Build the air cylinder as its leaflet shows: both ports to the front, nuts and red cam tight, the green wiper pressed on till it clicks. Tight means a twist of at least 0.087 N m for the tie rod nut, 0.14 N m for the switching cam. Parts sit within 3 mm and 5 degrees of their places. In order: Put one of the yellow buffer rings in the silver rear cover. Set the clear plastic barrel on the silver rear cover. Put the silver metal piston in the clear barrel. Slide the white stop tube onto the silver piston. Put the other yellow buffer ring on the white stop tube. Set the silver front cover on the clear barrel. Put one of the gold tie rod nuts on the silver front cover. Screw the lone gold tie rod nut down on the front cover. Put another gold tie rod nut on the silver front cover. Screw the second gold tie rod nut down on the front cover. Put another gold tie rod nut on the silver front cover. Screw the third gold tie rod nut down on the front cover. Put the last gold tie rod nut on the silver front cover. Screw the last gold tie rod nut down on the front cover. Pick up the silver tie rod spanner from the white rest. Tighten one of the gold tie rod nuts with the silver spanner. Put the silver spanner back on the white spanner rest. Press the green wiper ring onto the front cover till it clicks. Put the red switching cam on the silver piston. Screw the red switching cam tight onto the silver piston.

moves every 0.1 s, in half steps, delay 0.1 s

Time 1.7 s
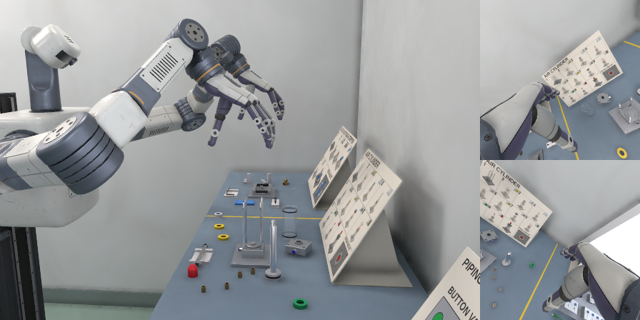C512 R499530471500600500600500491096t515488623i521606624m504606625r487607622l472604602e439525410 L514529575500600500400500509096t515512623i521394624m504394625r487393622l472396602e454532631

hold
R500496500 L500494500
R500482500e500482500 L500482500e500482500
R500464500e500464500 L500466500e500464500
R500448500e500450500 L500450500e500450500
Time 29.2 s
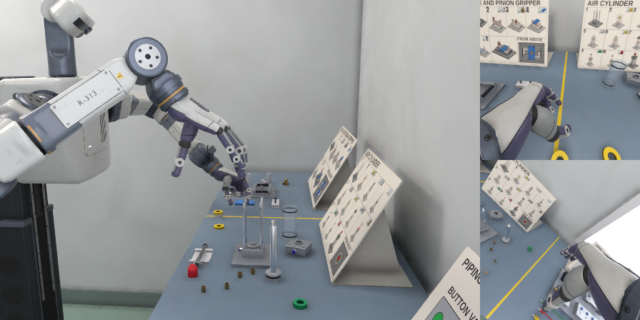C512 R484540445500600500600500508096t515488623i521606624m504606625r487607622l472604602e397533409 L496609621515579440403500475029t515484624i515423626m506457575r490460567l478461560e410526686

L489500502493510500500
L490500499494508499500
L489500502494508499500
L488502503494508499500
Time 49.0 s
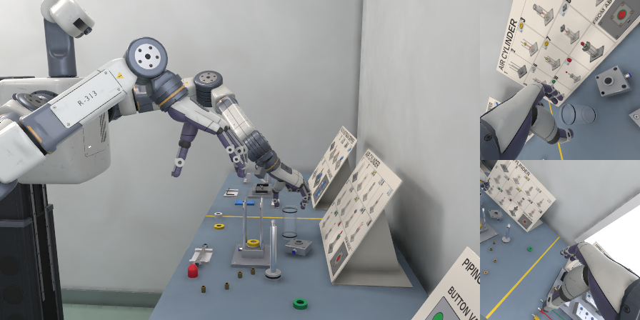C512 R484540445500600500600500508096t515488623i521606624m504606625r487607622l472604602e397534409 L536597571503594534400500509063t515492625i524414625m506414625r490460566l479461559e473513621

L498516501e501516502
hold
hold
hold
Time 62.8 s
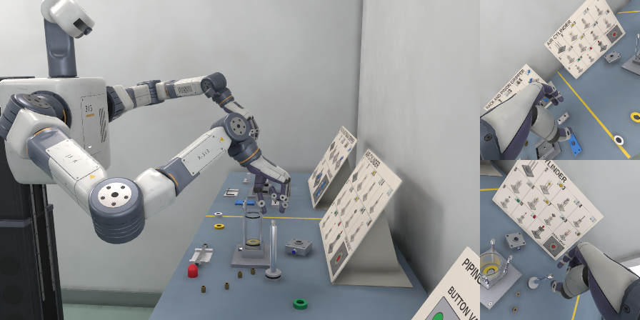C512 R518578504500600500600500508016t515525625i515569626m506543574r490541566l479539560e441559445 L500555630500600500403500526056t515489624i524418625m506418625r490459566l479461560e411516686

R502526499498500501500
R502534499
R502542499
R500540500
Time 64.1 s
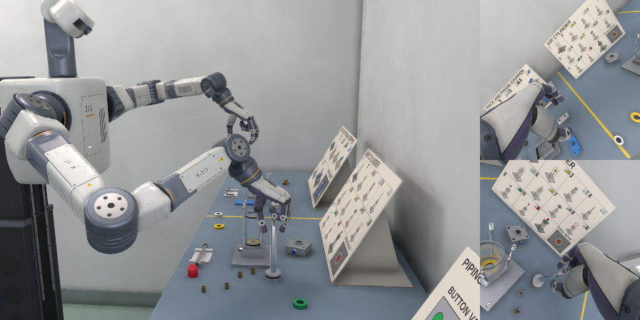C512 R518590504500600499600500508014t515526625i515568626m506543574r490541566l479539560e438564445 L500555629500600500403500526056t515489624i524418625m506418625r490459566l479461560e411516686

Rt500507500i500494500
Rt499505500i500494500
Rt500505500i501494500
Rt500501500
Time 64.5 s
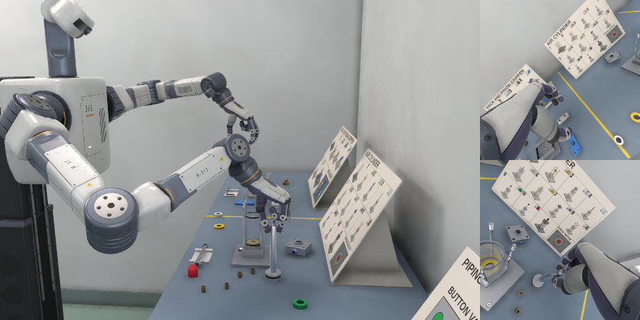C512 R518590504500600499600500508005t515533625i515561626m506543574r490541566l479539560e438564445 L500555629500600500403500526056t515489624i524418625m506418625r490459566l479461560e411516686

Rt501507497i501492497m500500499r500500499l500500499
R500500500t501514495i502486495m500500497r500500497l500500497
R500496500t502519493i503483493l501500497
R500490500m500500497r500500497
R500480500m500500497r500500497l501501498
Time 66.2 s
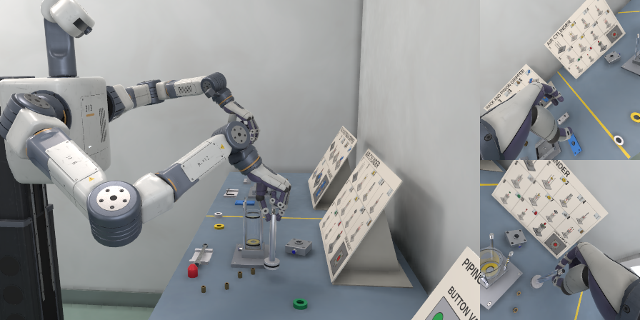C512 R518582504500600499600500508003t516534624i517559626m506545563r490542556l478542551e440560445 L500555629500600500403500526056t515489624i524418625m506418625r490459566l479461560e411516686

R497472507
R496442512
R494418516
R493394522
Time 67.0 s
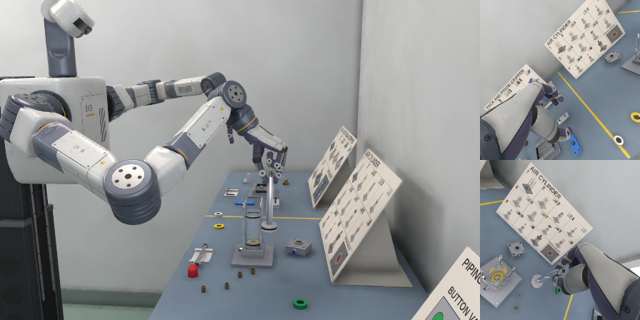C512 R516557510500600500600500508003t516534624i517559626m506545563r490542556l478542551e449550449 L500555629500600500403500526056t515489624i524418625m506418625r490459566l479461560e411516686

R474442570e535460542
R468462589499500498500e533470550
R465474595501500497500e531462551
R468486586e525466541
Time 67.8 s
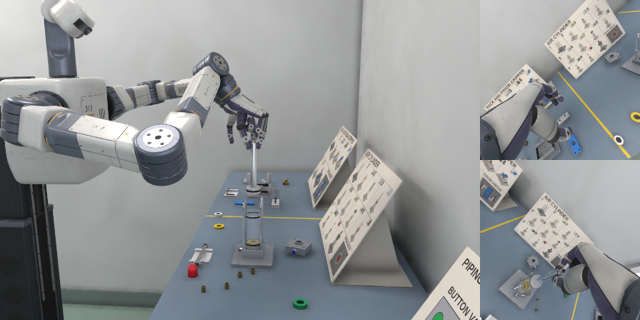C512 R507543536502600499600498509003t516534624i517559626m506545563r490542556l478542551e459535464 L500555630500600500403500526056t515489624i524418625m506418625r490459566l479461560e411516686

R500502500
hold
Rt504517494r500501500
hold
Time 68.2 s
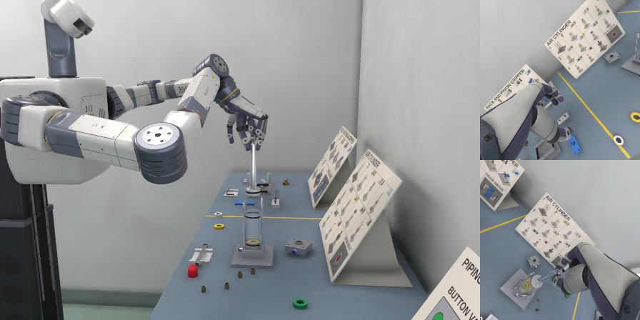C512 R507544536502600499600498509003t516534624i517559626m506545563r490542556l478542551e459535463 L500555629500600500403500526056t515489624i524418625m506418625r490459566l479461560e411516686

hold
hold
R499506498499502498500
R499514498
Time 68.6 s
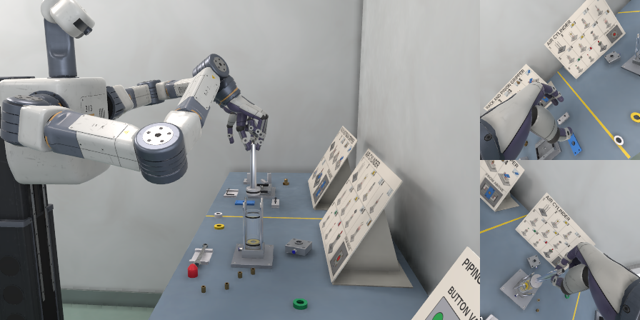C512 R507544536502600499600498509003t518534624i517559626m506545563r490543556l478542551e459535463 L500555629500600500403500526056t515489624i524418625m506418625r490459566l479461560e411516686

R497528499
R500536500
R500546500
R500546500
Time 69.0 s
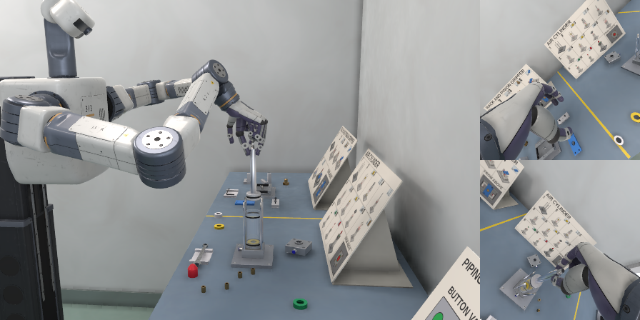C512 R507550535503600499600497508003t518534624i517559626m506545563r490543556l478542551e458539462 L500555629500600500403500526056t515489624i524418625m506418625r490459566l479461560e411516686

R498540501
R498530501t501518494
R500520500
R500512500
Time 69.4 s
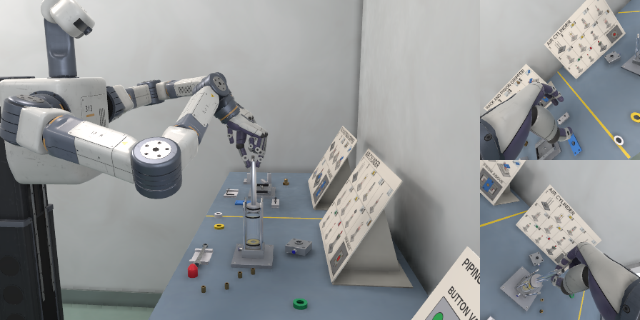C512 R507556535503600499600497508003t518534624i517559626m506545563r490543556l478542551e457542461 L500555629500600500403500526056t515489624i524418625m506418625r490459566l479461560e411516686

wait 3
R502506499
R502504499
hold
R503504501
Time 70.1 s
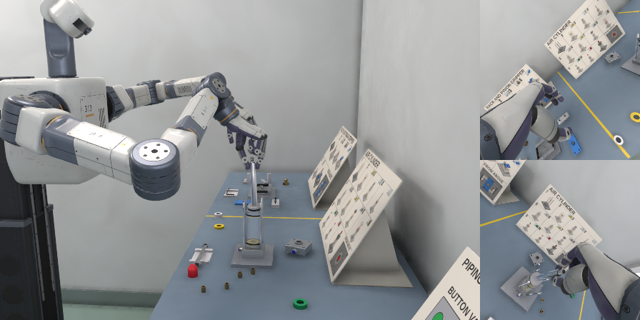C512 R507557535503600499600497508003t517534624i517559625m506545563r490543556l478542551e457543461 L500555629500600500403500526056t515489624i524418625m506418625r490459566l479461560e411516686

hold
R501504502500498500500
hold
R500504500500502500500
R500504500498504501500
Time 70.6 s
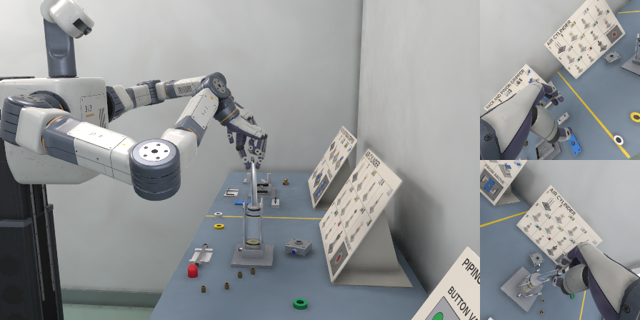C512 R507557536504600499600496509003t517534624i517559625m506545563r490543556l478542551e457543461 L500555629500600500403500526056t515489624i524418625m506418625r490459566l479461560e411516686

R500504500498504501500
R500504500
R499504498500498500500
hold
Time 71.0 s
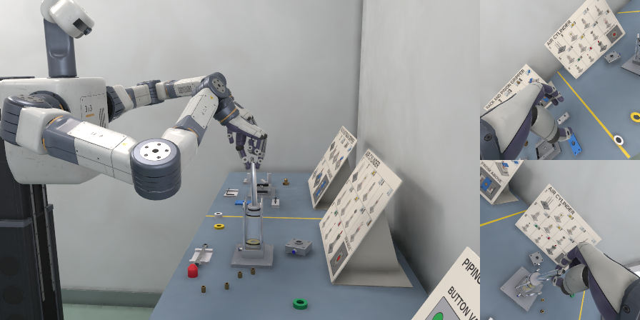C512 R507557536504600499600497507003t517534624i517559625m506545563r490543556l478542551e457543462 L500555629500600500403500526056t515489624i524418625m506418625r490459566l479461560e411516686

R501504497500496500500
hold
R502504499498502501500t501517494
R503500501
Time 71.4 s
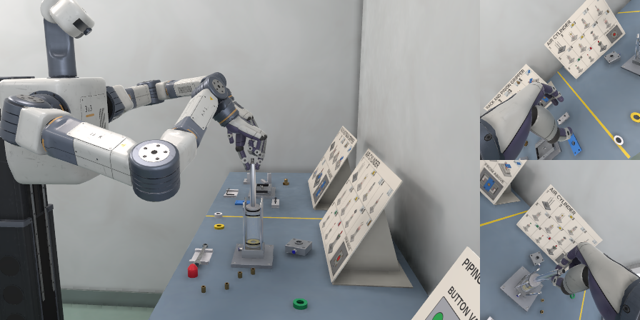C512 R507558535504600499600497509003t517534624i517559626m506545563r490543556l478542551e456543461 L500555629500600500403500526056t515489624i524418625m506418625r490459566l479461560e411516686

R503498501500504500500
hold
R498498501500498500500
R498500501
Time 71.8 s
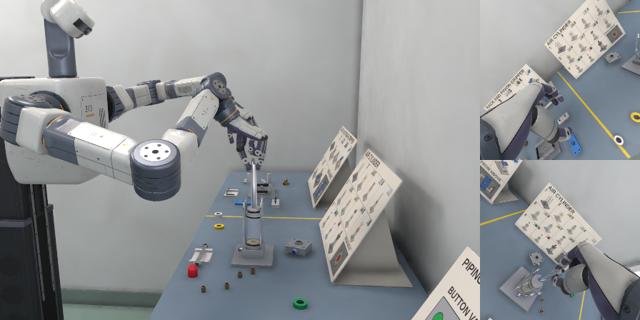C512 R507558535503600498600497507003t517534624i517559626m506545563r490543556l478542551e457543461 L500555629500600500403500526056t515489624i524418625m506418625r490459566l479461560e411516686

R498502501
R500502500
hold
hold
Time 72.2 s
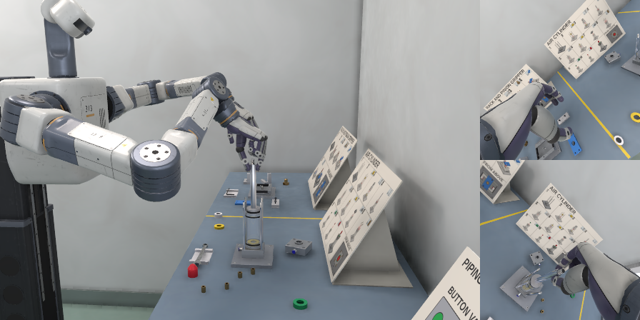C512 R507558535503600498600497508003t517534624i517559626m506545563r490543556l478542551e457543461 L500555629500600500403500526056t515489624i524418625m506418625r490459566l479461560e411516686

hold
R500510500e497500492
R500524500
R500544500
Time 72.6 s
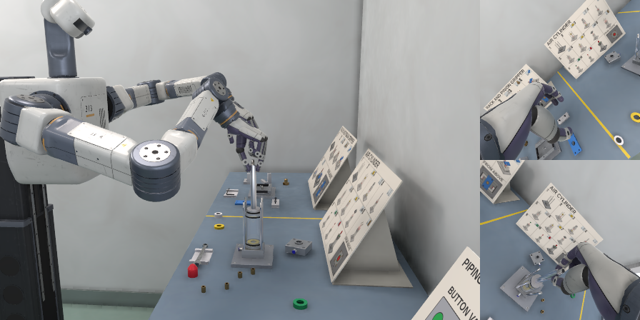C512 R507560535503600498600497508003t517534624i517559626m506545563r490543556l478542551e456544460 L500555629500600500403500526056t515489624i524418625m506418625r490459566l479461560e411516686

R500560500
R500568500
R500566500
R500554500
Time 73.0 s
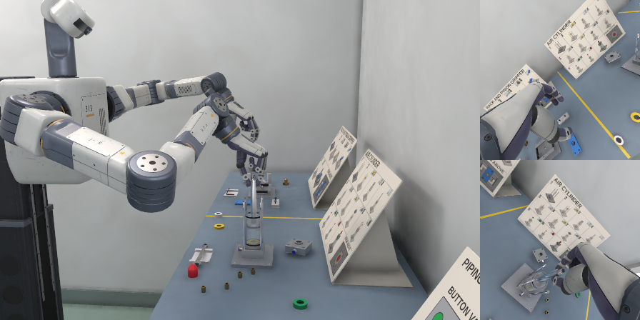C512 R507572535503600498600497508003t517534624i517559626m506545563r490543556l478542551e454550459 L500555629500600500403500526056t515489624i524418625m506418625r490459566l479461560e411516686

R500542500
R499524498
R500514500
R500506500
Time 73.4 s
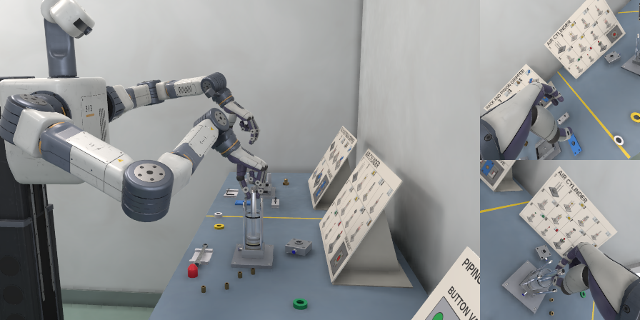C512 R507578535503600498600497508003t517534624i517559626m506545563r490543556l478542551e452553459 L500555629500600500403500526056t515489624i524418625m506418625r490459566l479461560e411516686

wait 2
Rt500513496i501487495
Rt500504499i500495499
Rt500499500i500501500
Rt500497500i500503500
Rt500495500i500504500
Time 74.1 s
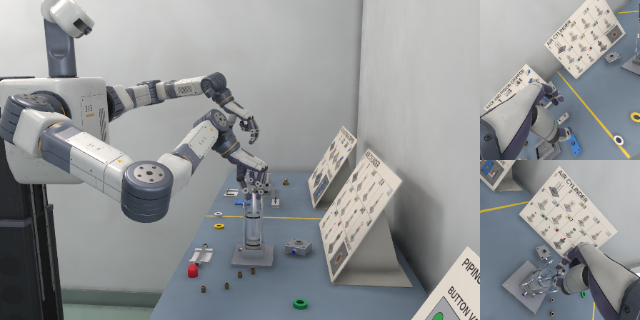C512 R507578535503600498600497508005t517533624i517561626m506545563r490543556l478542551e452553459 L500555629500600500403500526056t515489624i524418625m506418625r490459566l479461560e411516686

Rt499491500i499509500m500499505r500499502l501498502
Rt499493500i499507500m500499504r500498506l500499503
Ri499504500m500500506r500500505l501498506
Rm500500506r500499503l500499503
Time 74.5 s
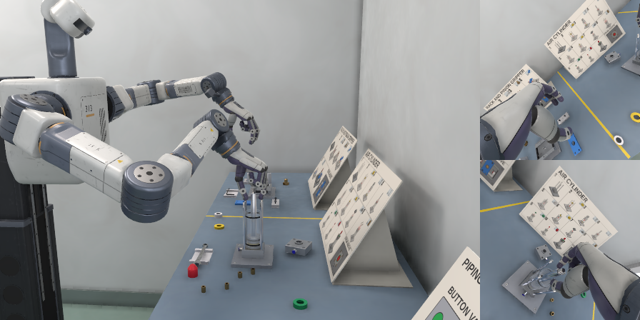C512 R507578535503600498600497508016t516525625i516569626m506544567r490541559l478541553e452554459 L500555629500600500403500526056t515489624i524418625m506418625r490459566l479461560e411516686

Rm500500503r500500502
Rm500500502r500500502l500500502
R500498500m500500502r500500502
R500492500r500500502
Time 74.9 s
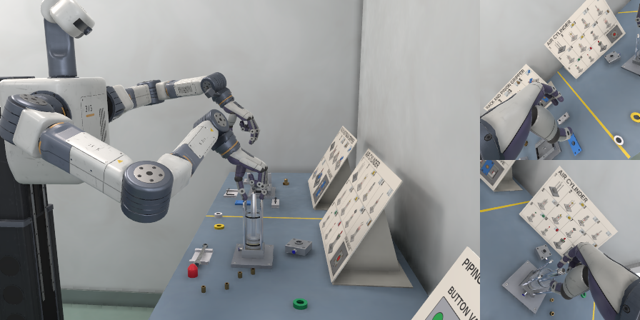C512 R507578535503600498600497508018t516524624i516570626m506544572r490541564l478540557e452554459 L500555629500600500403500526056t515489624i524418625m506418625r490459566l479461560e411516686

R500478500m500500502r500500502l500500502
R500462500
R500448500r500499501e514470503
R498442501r500499501e515464504
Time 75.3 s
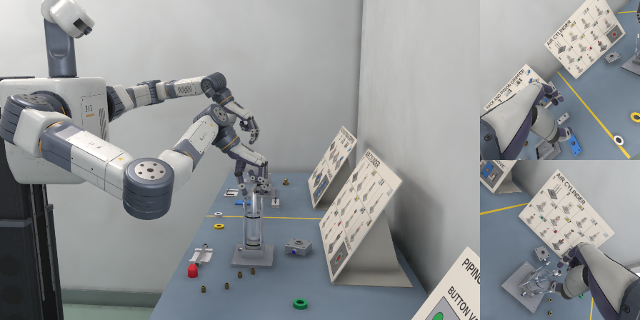C512 R507572535503600498600497508018t516524624i516570626m506544574r490541566l478540559e453551459 L500555629500600500403500526056t515489624i524418625m506418625r490459566l479461560e411516686

R498450501
R498464501
R500482500
hold
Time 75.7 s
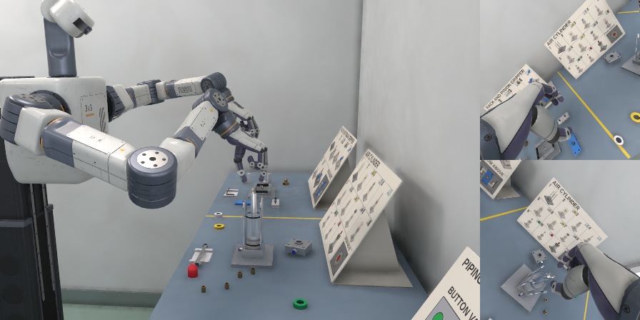C512 R507565535504600498600497508018t516524624i516570626m506544574r490540566l478540559e455547460 L500555629500600500403500526056t515489624i524418625m506418625r490459566l479461560e411516686

hold
R498500489 L497506499500496500500t500495500i500505500m500505500
R492498474 L494516499500490500500
R486494447 L488534496500478500500t500495500i500505500m500505500
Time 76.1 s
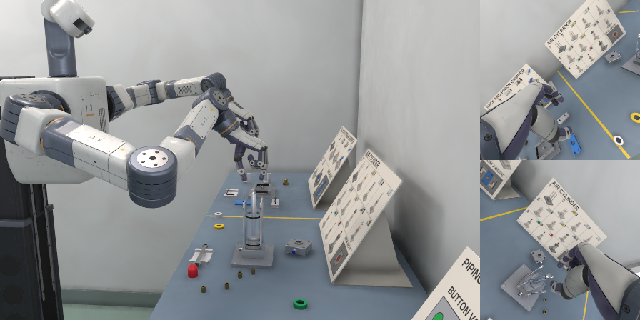C512 R507565534503600498600497508018t516524624i516570626m506544574r490540566l478540559e455546460 L500556629500600500403500524050t515486625i524421625m506421625r490459566l479461560e410516686

R481492421501500502500 L481546493500470500500t500496500i500503500m500503500
R476490398 L475558491500462500500t500491498i499505499m500504499r500500499l500500499
R472490389 L473564489500458500500t500498500i500501500m500501500r500501500l501500500
R470490386e433490406 L473568489500456500500t500491498i499505499m500505499r500500499l500500499
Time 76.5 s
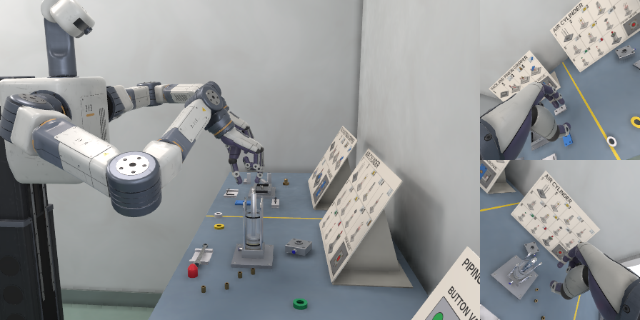C512 R502563516503600499600497508018t516524624i516570626m506544574r490540566l478540559e446547444 L495567628500600500400500500037t515478624i524427625m506426625r490460566l479461559e410518686

R470488386501500502500e426484407 L473570489500456500500t500503501i500499501m500499501r499500500l500500501e526496495
R470488386e418484413 L472570490500454500500
R470488386e413480419 L472568490500454500500t500505501
R470490386499500503500 L472570490501454502500i500499500
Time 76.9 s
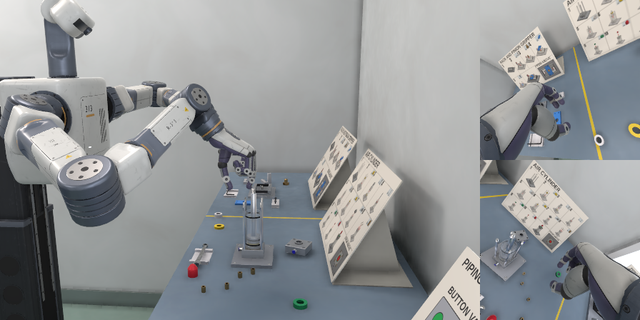C512 R496561495502600499600498508018t516524624i516570626m506544574r490540566l478540559e430544427 L490580626500600500404500471040t515481624i524426626m506425625r490460566l478461560e415517685

R470490383 L472572490501456502500r501500500
R471488385 L473570489500456500500
R471488385501500502500 L473570489500456500500e563520472
R470488386 L473568489500454500500
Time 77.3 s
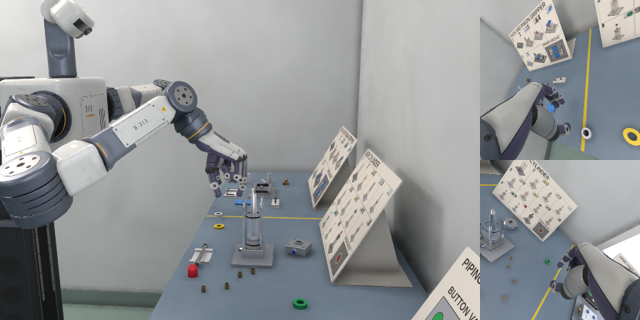C512 R491559475501600499600499508018t516524624i516570626m506544574r490540566l478540559e416540417 L485592624500600500415500448041t515481624i523425626m506425626r490460566l479461560e423517682

R470488386501500502500 L473570492501454502500
R473490393501500502500 L476564492500458500500
R475490401 L476560492500462500500
R482494426 L483544492500470500500
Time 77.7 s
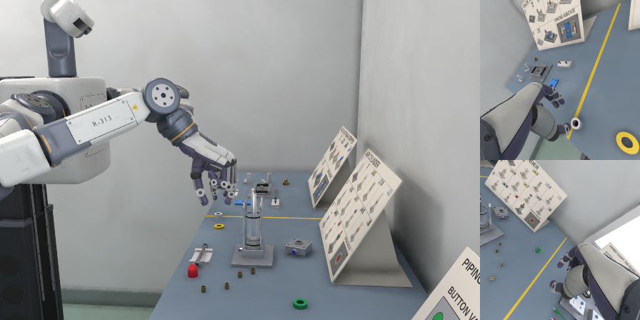C512 R485557452500600500600500508018t516524624i516570626m506544574r490540566l478540559e393530408 L480606622500600500435500424041t515481624i523425626m506425626r490460566l479461560e437524674

R488494453 L488528496501480502500
R495498477 L494514499
hold
hold
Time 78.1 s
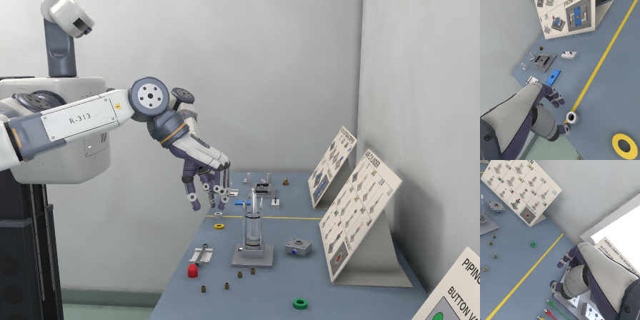C512 R484556446500600500600500508018t516524624i516570626m506544574r490540566l478540559e388527407 L478610622500600500443500418041t515481624i523425626m506425626r490460566l479461560e440526672

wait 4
L502506499
L502514499499500498500
L500528500
L499536498
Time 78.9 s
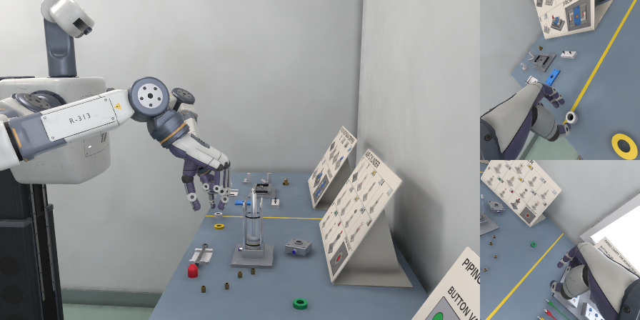C512 R484556446500600500600500508018t516524624i516570626m506544574r490540566l478540559e388527407 L478611622500600500442500418041t515481624i523425626m506425626r490460566l479461560e441526672

L500538500e512514489
L500534500e512510489
L500524500e506512494
L500516500e500510500
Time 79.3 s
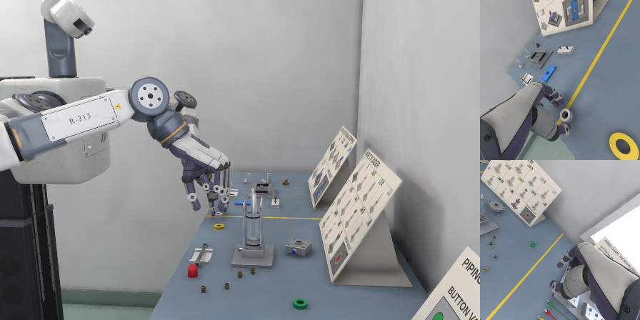C512 R484556446500600500600500508018t516524624i516570626m506544574r490540566l478540559e388528407 L478618622500600500442500418041t515481624i523425626m506425626r490460566l479461560e443530670

Le497508502
hold
hold
hold
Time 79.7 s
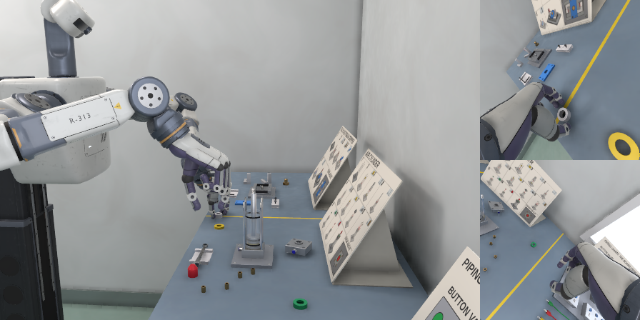C512 R484556446500600500600500508018t516524624i516570626m506544574r490540566l478540559e388527407 L478620622500600500442500418041t515481624i523425626m506425626r490460566l479461560e442531670

Lt500495500i500506500m500505500
hold
Lt500495500i500506500m500506500
Lt500496500i500506500m500506500
Lt500496500i500506500m500506500
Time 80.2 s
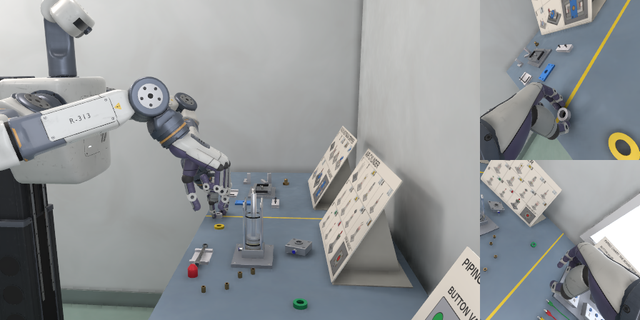C512 R484556446500600500600500508018t516524624i516570626m506544574r490540566l478540559e388527407 L478620622500600500442500418029t515476624i524432626m506431626r490460566l479461560e442531670

Lt500496500i500506500m500506500
Lt500501500i500502500m500506500
Lm500503500
Lt500493499i500504499m500501499l500500499
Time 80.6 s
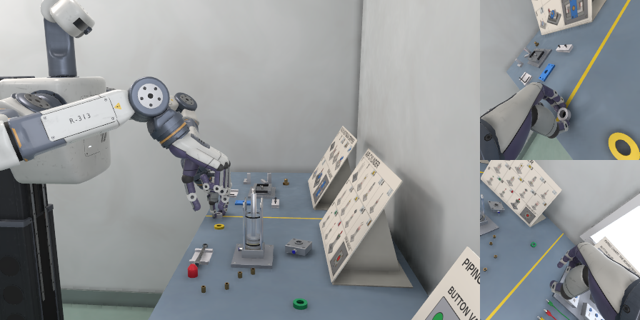C512 R484556446500600500600500508018t516524624i516570626m506544574r490540566l478540559e388527407 L478620622500600500442500418023t515475625i524436626m506437626r490460566l479461560e442531670

Lt501488497i499506498m500501498r500500497l501500497
Lt500492499i500504499m500500499
Lm500502499r500500497l501500497
L500496500t501493499i499505499m500503499r500500497l500500498
